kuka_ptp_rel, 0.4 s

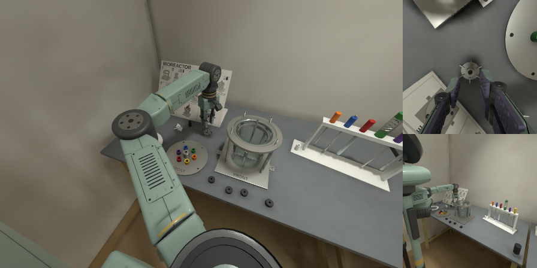R joints -60 96 86 78 85 95 107, 786 215 866, 0 0 -100, -82 58 0, 30. Torso joints 619. Base. Head 22 45. Camera 232 30 1351, 66 26 -70, 37 -93 0

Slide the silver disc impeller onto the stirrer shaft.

PTP_REL {A1 -0.41, A2 -2.52, A3 2.12, A4 0.98, A5 2.00, A6 -2.63, A7 -0.50}
GRIP(30.4)
